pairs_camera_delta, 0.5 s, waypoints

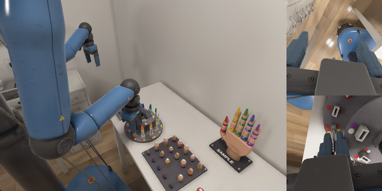R -41 153 770, 5 81 58, 51 -52 69, 10. L -345 -229 1148, 5 81 58, 76 35 -55, 94. Base. Camera 634, -5 -81 -58

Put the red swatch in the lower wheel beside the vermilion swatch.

R: position x=-4 y=-42 z=-28 | L: position x=+0 y=+0 z=+0 rotation rx=+0.1 ry=+0.0 rz=+0.0 grip=+1 | base forward=+0 left=+0 turn_left=+0.0
